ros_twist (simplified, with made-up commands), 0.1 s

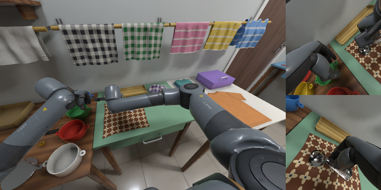R 627 1 828, -1 2 -100, 97 -24 -2, 0, tips 16 40 123, 24 50 125, 6 48 124, -14 42 57. L 601 173 915, 1 0 -100, -98 18 -1, 34, tips 16 -22 123, 26 -72 125, 6 -72 125, -13 -40 67. Base. Head -17 40. Camera 131 -25 1320, 73 -23 -64, -30 -95 0

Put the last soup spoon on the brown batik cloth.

right_twist: {linear: {x: 0.001, y: -0.001, z: -0.023}, angular: {x: -0.01, y: 0.01, z: -0.09}}
right_gripper: {position: 0.000}
right_thumb: {thumb_x: 0.000, thumb_y: 0.000, thumb_z: 0.000}
right_index: {index_x: 0.000, index_y: 0.000, index_z: 0.000}
right_middle: {middle_x: 0.000, middle_y: 0.000, middle_z: 0.000}
right_ring: {ring_x: 0.000, ring_y: 0.000, ring_z: 0.000}
left_twist: {linear: {x: 0.000, y: 0.000, z: 0.000}, angular: {x: 0.00, y: 0.00, z: 0.00}}
left_gripper: {position: 0.034}
left_thumb: {thumb_x: 0.000, thumb_y: 0.000, thumb_z: 0.000}
left_index: {index_x: 0.000, index_y: 0.000, index_z: 0.000}
left_middle: {middle_x: 0.000, middle_y: 0.000, middle_z: 0.000}
left_ring: {ring_x: 0.000, ring_y: 0.000, ring_z: 0.000}
cmd_vel: {linear: {x: 0.000, y: 0.000}, angular: {z: 0.00}}
head: {pan: 0.00, tilt: 0.00}
